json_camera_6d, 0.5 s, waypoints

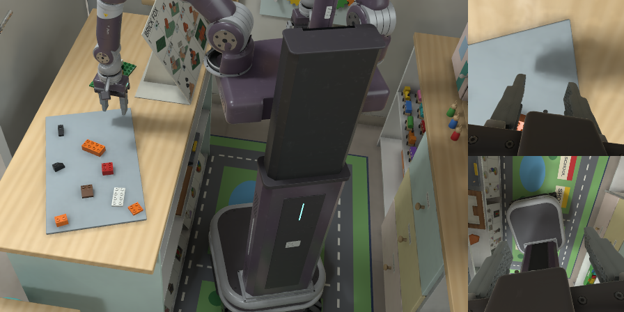R 228 -372 1819, -6 66 75, 98 -10 17, 94. L -370 -150 1710, -7 65 75, 98 19 -8, 51. Base. Camera 2065, 6 -66 -75
{"right": {"position": [0.228, -0.372, 1.819], "rotation": [-0.184, -0.745, 0.641, 0.981, -0.099, 0.166], "gripper": 0.094}, "left": {"position": [-0.370, -0.150, 1.710], "rotation": [0.196, -0.733, 0.651, 0.978, 0.191, -0.079], "gripper": 0.051}, "base": [0.000, 0.000, 0.000]}

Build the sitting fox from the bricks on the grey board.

{"right": {"position": [0.228, -0.372, 1.818], "rotation": [-0.183, -0.745, 0.641, 0.981, -0.099, 0.165], "gripper": 0.094}, "left": {"position": [-0.340, 0.003, 1.587], "rotation": [0.061, -0.748, 0.661, 0.996, 0.085, 0.004], "gripper": 0.051}, "base": [0.000, 0.000, 0.000]}
